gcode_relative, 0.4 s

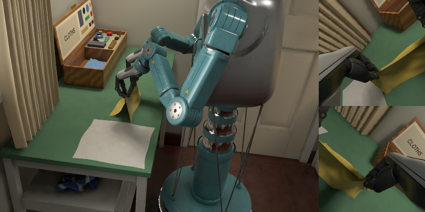R 409 -95 817, 0 0 -100, 100 1 0, 0, tips 16 32 124, 21 47 124, 5 46 125. L 404 88 827, 0 0 -100, -100 -1 0, 0, tips 15 -38 125, 22 -51 126, 5 -51 125. Base. Camera 160 1248 1493, 8 -85 -52, -99 -13 7

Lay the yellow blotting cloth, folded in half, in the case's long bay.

T1 G91 G1 X-0.4 Y-0.2 Z27.6
T2 G91 G1 X0.4 Y0.7 Z23.0 A-0.1 B0.0 C0.5 S0.0
